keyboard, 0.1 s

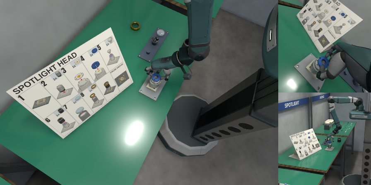R 132 663 367, -5 99 -14, -95 -1 30, 22, tips 17 20 107, 17 72 108, 6 44 68. Camera 757, 7 92 40, 100 -8 0

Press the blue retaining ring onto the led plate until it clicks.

> f2 s1 x3
